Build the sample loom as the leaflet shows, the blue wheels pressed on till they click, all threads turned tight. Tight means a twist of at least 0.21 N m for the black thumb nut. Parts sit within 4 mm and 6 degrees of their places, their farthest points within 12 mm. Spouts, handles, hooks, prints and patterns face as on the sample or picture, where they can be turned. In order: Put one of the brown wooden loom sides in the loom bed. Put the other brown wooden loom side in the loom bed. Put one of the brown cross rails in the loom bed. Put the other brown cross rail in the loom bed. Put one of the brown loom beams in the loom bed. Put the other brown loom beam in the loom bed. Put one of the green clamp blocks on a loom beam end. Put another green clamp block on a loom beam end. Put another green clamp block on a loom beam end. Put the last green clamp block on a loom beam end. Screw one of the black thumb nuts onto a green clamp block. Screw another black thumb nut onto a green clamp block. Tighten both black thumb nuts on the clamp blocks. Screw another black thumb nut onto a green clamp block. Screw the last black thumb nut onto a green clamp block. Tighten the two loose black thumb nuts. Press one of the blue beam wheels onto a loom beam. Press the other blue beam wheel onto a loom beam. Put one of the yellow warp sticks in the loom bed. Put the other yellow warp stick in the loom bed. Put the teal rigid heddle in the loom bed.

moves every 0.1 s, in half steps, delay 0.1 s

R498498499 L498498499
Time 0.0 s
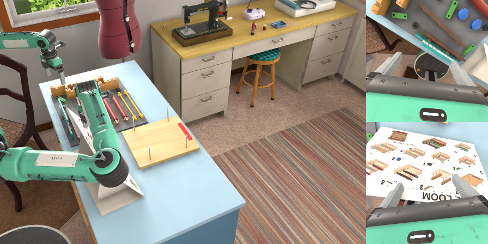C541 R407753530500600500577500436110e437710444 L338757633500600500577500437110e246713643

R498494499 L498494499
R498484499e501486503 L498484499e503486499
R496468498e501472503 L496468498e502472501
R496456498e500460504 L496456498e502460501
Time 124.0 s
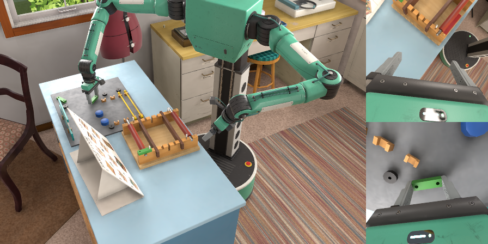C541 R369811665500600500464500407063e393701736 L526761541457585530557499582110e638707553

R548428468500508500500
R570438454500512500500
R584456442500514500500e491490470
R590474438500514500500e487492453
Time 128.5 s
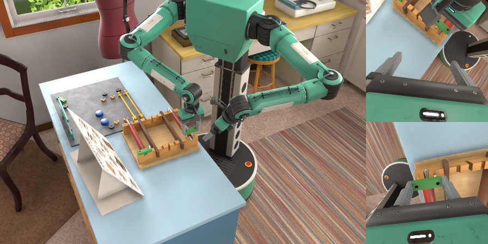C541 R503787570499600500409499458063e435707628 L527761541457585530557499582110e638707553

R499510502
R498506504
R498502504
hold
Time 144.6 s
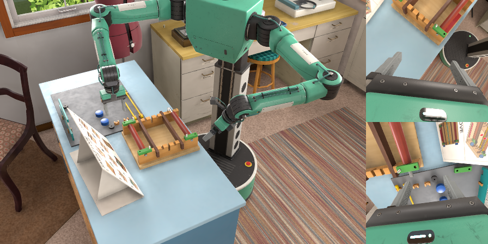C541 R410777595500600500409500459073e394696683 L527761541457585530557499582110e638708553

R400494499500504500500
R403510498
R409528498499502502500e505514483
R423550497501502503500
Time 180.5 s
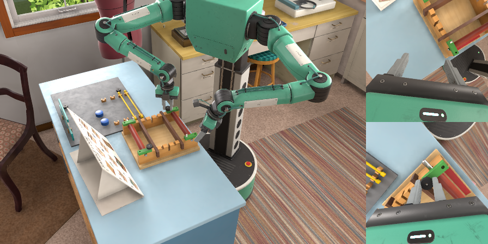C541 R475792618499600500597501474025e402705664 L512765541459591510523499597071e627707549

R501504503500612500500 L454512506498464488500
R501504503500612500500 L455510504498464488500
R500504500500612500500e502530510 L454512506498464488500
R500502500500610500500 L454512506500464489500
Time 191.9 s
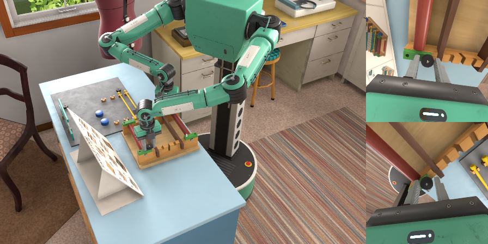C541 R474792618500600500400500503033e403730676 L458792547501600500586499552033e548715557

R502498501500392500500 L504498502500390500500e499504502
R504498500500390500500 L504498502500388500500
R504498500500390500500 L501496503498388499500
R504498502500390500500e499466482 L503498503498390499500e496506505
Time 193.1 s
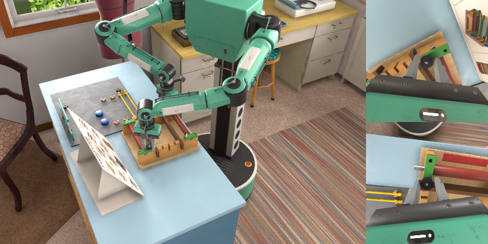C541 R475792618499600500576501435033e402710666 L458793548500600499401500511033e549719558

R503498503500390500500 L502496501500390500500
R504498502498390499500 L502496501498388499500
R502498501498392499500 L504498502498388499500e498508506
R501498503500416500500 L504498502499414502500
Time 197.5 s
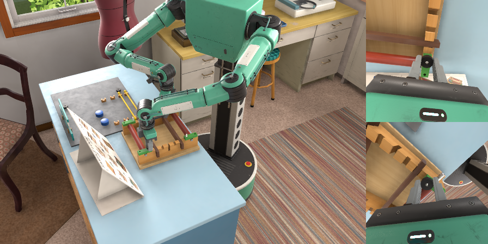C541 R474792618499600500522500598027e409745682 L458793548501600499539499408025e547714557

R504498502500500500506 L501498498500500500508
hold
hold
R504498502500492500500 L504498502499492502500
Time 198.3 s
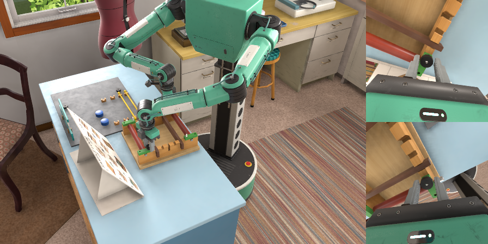C541 R475792618499600500479500598033e407742681 L458793547501600500574499433033e547714557

R502498501500390500500 L504498502500390500500
R504498502500390500500 L504498502500388500500
R504498502500390500500e489464485 L504498502500388500500e497506503
R503498499500390500500 L502498501498388499500
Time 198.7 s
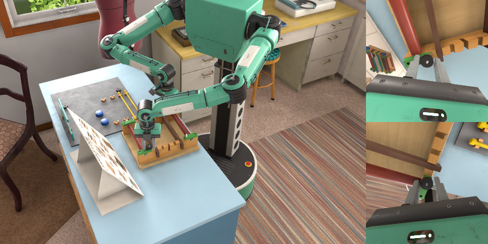C541 R475792618500600500414500551033e404734678 L458793547501600500600499510033e548715557

R502498501500392500500 L502498501498390499500
R502498501500392500500 L503498503500390500500e497506503
R502498501500390500500e494466482 L504498502500388500500
R502498501500390500500 L504498502500388500500
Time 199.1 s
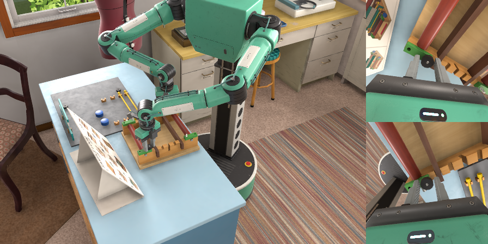C541 R474792618499600500404500473033e403727675 L458793547501600500560500580033e548716557

R502498501500390500500 L504498502500388500500
R504498502500390500500e496466483 L502498501500390500500e497504503
R504498502500390500500 L501496503500390500500
R504498502500390500500 L501496503500388500500
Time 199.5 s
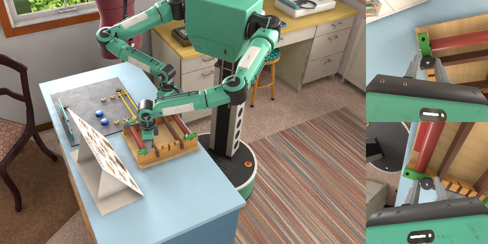C541 R475792618499600500455500411033e402720671 L458793547500600500482500598033e548717557

R504498502500392500500 L502498501500388500500e496508505
R502498501498392499500 L502498501500390500500
R502498501500390500500e500468485 L501498503498390499500
R502498501500390500500 L503498503498388499500
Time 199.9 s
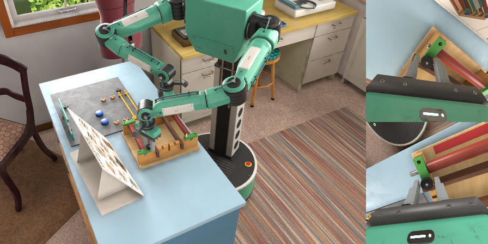C541 R475792618499600500534500406033e401714668 L458793547500600500415500553033e548718557

R502498501500390500500 L502498501500388500500e498508506
R503498503500390500500 L503498499500388500500
R504498502500390500500e503466484 L502498501499390502500
R502498501500390500500 L504498502499390502500
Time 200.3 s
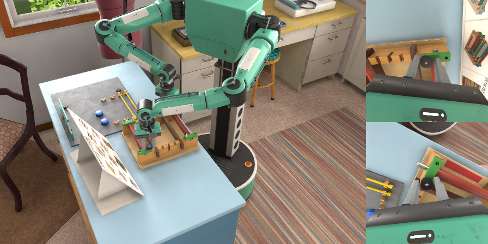C541 R475792618499600500592501461033e402707665 L458793547501600499404501473033e548720558

R502498501500392500500 L504498502500388500500e496506505
R501498503500398500500 L502498501500396500500
R501498503500436500500 L500496500500436500500
L502498501500476500500
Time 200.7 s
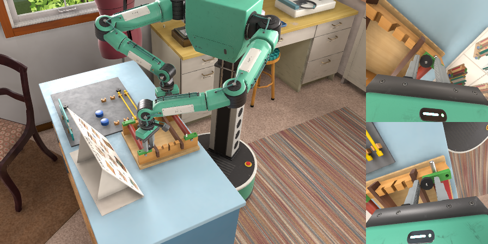C541 R475792618499600500594501535033e403701662 L458793547501600499449500414033e549722558

R502498501500496500500
R502498501500500500492 L504498502500500500492
L504498502
R504498502500500500492 L501498498497500501492
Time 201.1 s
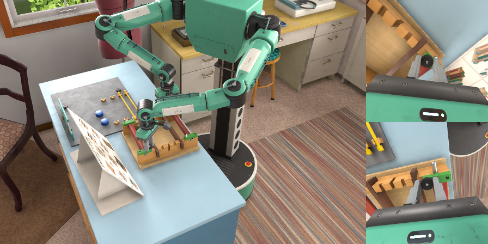C541 R475792618499600500592501539027e403700662 L458793548501600500454500411026e549722559

hold
R504498502500508500492 L501498498500508500492
R504498502500546500500 L501498498500546500500
R504498502500586500500 L501498498500588500500e493490501
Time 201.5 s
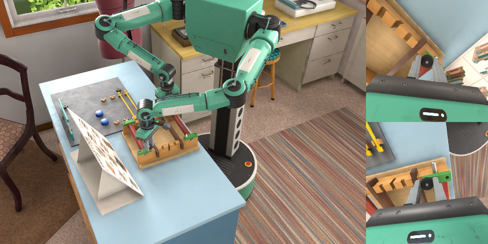C541 R475792618499600500594501533027e403700662 L458793548501600499448500414026e549722559

R504498502500606500500 L503498499499608502500
R504498502500610500500e497526512 L503498499499610502500
R502498501500610500500 L503498499500610500500
R502498501500610500500 L503498499500612500500e493490501
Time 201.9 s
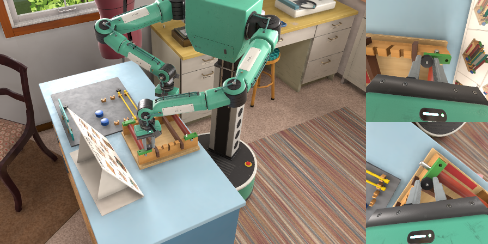C541 R475792618499600500590501457027e402706664 L458793548501600499403500475026e549720558

R502498501500610500500 L503498499500612500500
R502498501500610500500 L503498499500612500500
R502498501500610500500e499528513 L503498499500612500500e495494502
R502498501500610500500 L503498499500612500500
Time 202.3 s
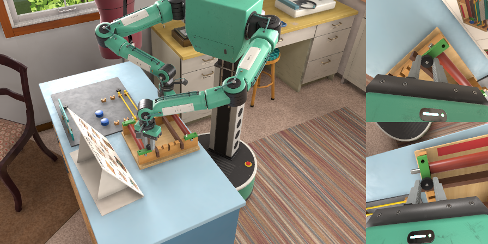C541 R475792618499600500531500405027e401713668 L458793548501600499416501554026e549719558

R502498501500610500500 L503498499502610501500
R500498500500610500500 L503498499502610501500e495494502
R499498502500610500500 L503498499499612502500
R501498503502610501500e502526512 L503498499499612502500
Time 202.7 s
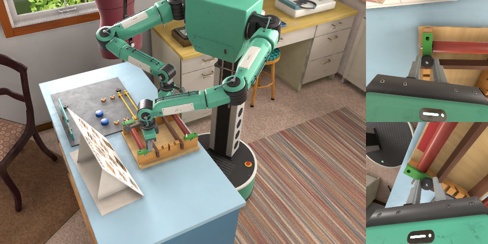C541 R475792618499600500451500413027e402719671 L458793548500600500481500598025e548717557

R501498503502610501500 L503498499500610500500
R501498503500610500500 L503498499500610500500e492494503
R501498503500610500500 L503498499500610500500
R501498503501610498500 L503498499500610500500
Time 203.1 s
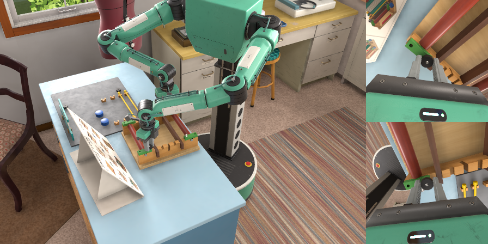C541 R475792618499600500403499476027e402726674 L458793548500600501560499580025e548716557

R501498503501610498500e507530514 L503498499500610500500e492494503
R503498503501608498500 L503498499499610502500
R503498503501608498500 L503498499499610502500
R503498503501610498500 L503498499499610502500e492498503
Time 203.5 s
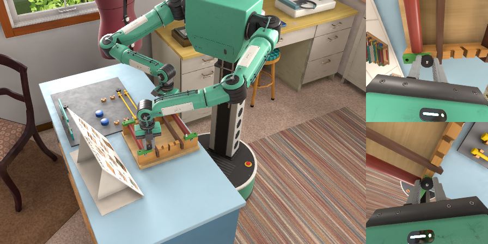C541 R474792618499600500416499555027e404733677 L458793548501600500599499511025e548715557

R503498503500610500500 L503498499499610502500
R503498503500610500500e512532512 L503498499499610502500
R503498503500610500500 L503498499500610500500
R506498502500602500500 L503498499502602501500e497496503
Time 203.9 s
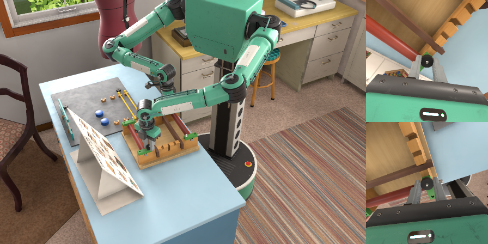C541 R474793618499600500483500599027e406740680 L458793548501600500576499435025e547714557

R504498502500564500500 L503498499502564501500
L503498499500524500500
hold
hold
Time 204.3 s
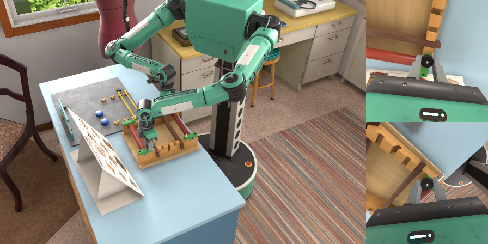C541 R474793618499600500522500598027e409745682 L458793548502600499545499411025e547714557

R504498502500500500510 L503498499500498500510
R504498502500500500506 L503498499499498502508
hold
L504498502502500501500
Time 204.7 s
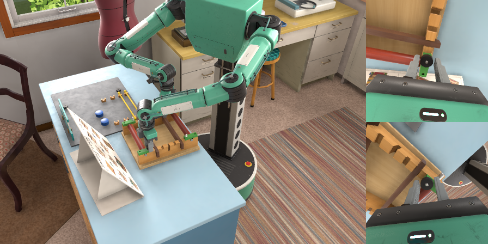C541 R474793618499600500522500598033e409745682 L458793547501600499546499411033e547714557

R504498502500476500500 L504498502500476500500
R504498502500432500500 L504498502500432500500
R502498501500402500500e484462487 L504498502500400500500e493504501
R502498501500392500500 L503498499500390500500
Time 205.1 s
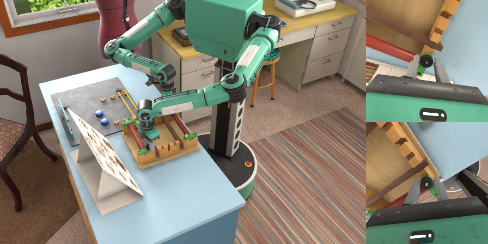C541 R475793618499600500489500599033e408743681 L458793547501600500572499431033e547714557

R500498500500390500500 L502496501500390500500
R502500501500390500500e487464484 L503498503500388500500e497506503
R502498501500390500500 L504498502500388500500
R502498501500390500500 L504498502500390500500
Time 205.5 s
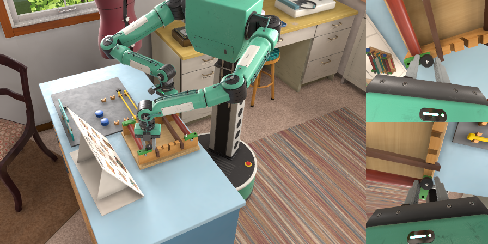C541 R475793618499600500420500560033e405735678 L458793547501600500600499506033e548715557

R502498501500390500500 L504498502500390500500e497506503
R504498502500390500500 L503498503498390499500
R504498500500392500500e493464482 L501498503500390500500
R502498501500392500500 L501498503500388500500
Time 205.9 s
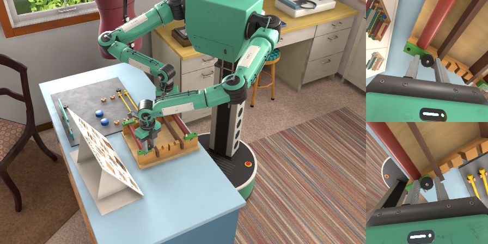C541 R475793618500600500402499482033e403728675 L458793547501600500563500577033e548716557

R502498501500390500500 L504498500500388500500e497506503
R502498501500390500500 L504498502500390500500
R504498502500390500500 L502496501500390500500e494504504
R504498502500390500500 L501498503500388500500
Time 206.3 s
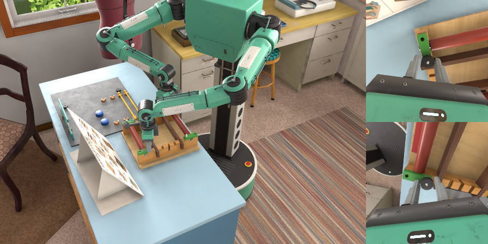C541 R475793618500600500446500416033e402721672 L458793547500600500486500599033e549717557

R502498501500390500500e499466482 L501498503500388500500
R502498501500392500500 L503498503500390500500
R502496501500392500500 L502498501500390500500e494504504
R504498502500390500500 L502498501500390500500
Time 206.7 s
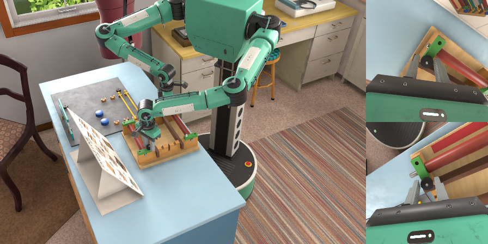C541 R475792618499600501524501403033e401714668 L458793548500600500417500556033e549719558

R504498502498390499500 L502496501500390500500
R502498501498390499500e502468486 L502498501500388500500e498506506
R502498501500390500500 L502498501498388499500
R501498503500390500500 L502496501498390499500
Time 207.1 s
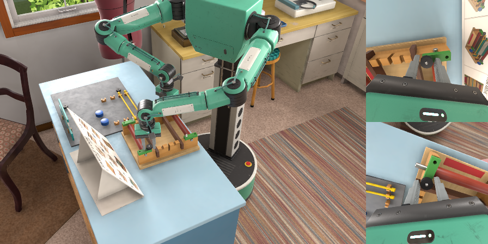C541 R475792618499600500588501452033e402708665 L458793547501600499403500477033e549720558

R501498503500392500500 L504498502500390500500
R502498501500392500500e504468485 L502498501499390502500e498508504
R504498502500414500500 L502500501499414502500
R504498502500458500500 L502498501500458500500
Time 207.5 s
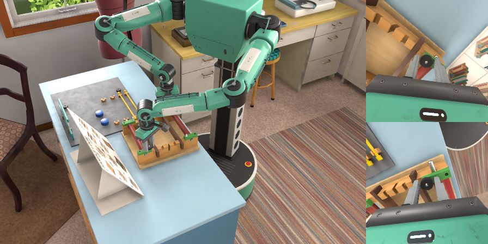C541 R475792618499600500596501529033e403701662 L458793547501600499449500414033e549722558

L504498502
hold
R501498503500500500492 L504498502500500500492
R502498501
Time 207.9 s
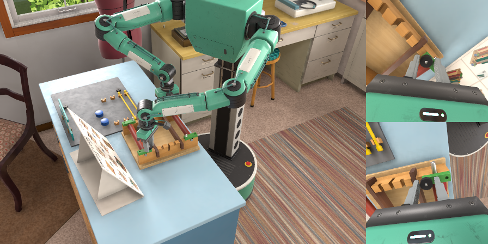C541 R475792618499600500592501539033e403700661 L458793547501600499458500409032e549722559

L501498498499500502492
R504498502500500500492
L501498498497500501492
R504498502500500500492
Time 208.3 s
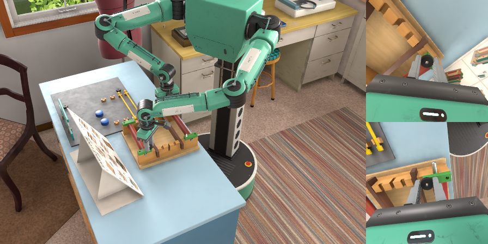C541 R475792618499600500592501539026e403700662 L458793548501600500458500409026e549722559

R504498502500524500500 L501498498499524502500
R504500502500568500500 L501498498499568502500
R504500502500598500500 L501498498499598502500e494490499
R504500502500608500500 L501498498500608500500
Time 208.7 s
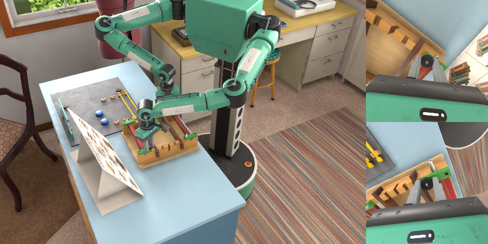C541 R475792618499600500600501508026e403702663 L458793548501600500432500427026e549722558

R504500502500608500500 L503498499499608502500
R502500501500608500500e498526510 L503498499499608502500e496492500
R503500499500610500500 L503498499500610500500
R502500501500610500500 L503498499500610500500
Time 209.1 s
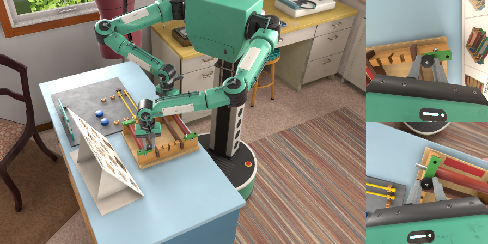C541 R475792618499600500575500434026e402708666 L458793548501600499400501498026e549720558

R502498501502608501500 L503498499500610500500e495496502
R502498501502608501500 L503498499500610500500
R502498501502608501500 L503498499499608502500e494492499
R502498501502608501500 L503498499499608502500
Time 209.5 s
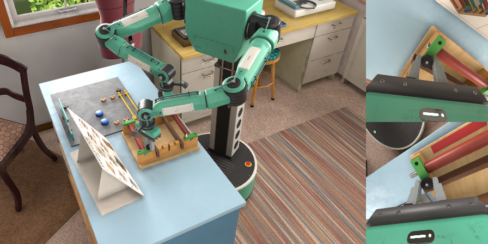C541 R475792618500600500503500400026e401715669 L458793548501600499430501571026e548719558

R502500501502608501500 L503498499500608500500
R502500501502608501500e502526512 L503498499500608500500e492494503
R501500503500608500500 L503498499500610500500
R502500501500608500500 L503498499500610500500
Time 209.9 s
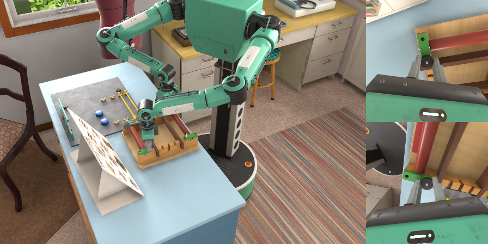C541 R475792618500600500430500428025e402721672 L458793548500600500502500600026e548717557

R501500503500608500500 L503498499500608500500e490494502
R501500503500608500500 L503498499500608500500
R501500503502610501500e506528511 L503498499500608500500
R501500503502610501500 L503498499500608500500
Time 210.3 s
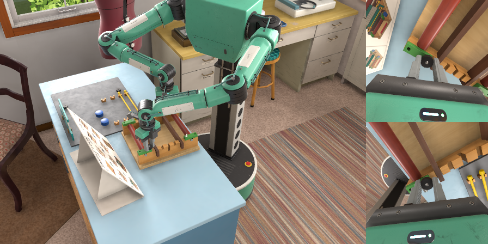C541 R475793618500600500400500500025e403728675 L458793548500600500574500568026e548716557

R501500503500610500500 L503498499500610500500
R501498503500610500500 L503498499500610500500e492496503
R501500503500610500500 L503498499500610500500
R502500501500610500500e511530511 L503498499500612500500
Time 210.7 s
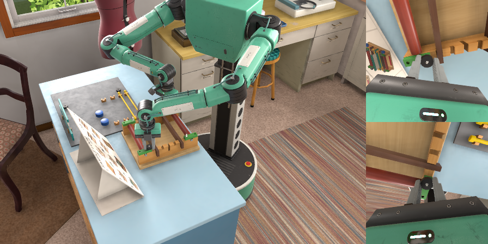C541 R475793618499600500430500572025e405735678 L458793547501600500600499495027e548715557

R502500501500612500500 L504498502500612500500
R501500503500612500500 L504498502500610500500e492496503
R503500503500592500500 L504498502500590500500
R504500502500560500500 L504498500500558500500
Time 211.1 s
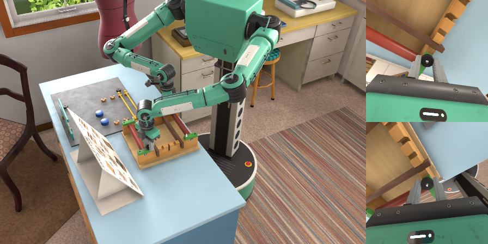C541 R474793618499600500502500600028e407742681 L458793547501600500567499425027e547714557

R504500502500530500500 L504498500500530500500
L506498501498514499500
hold
hold
